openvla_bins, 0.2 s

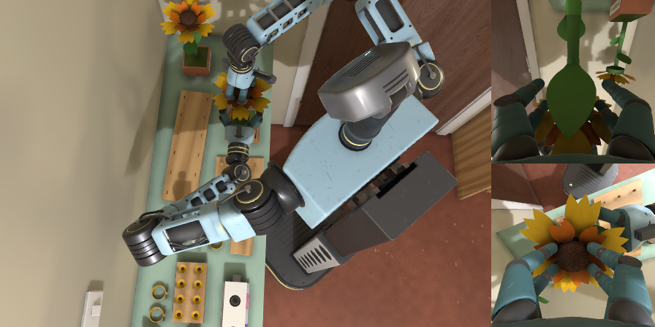R -9 -205 1121, 1 30 96, -38 88 -27, 41, tips 18 -30 131, 19 28 130, -19 30 131, -19 -31 131. L -11 -177 1175, 7 -95 30, -100 -7 2, 81, tips 19 49 131, 19 -49 131, -19 -43 132, -19 43 132. Base. Camera 1284, 0 -30 -95

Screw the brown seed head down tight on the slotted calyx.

128 127 126 128 128 128 98 128 128 128 128 128 128 128 128 128 128 128 128 128 128 128 128 128 128 187 128 128 128 128 128 128 128 125 127 128 131 127 128 128 128
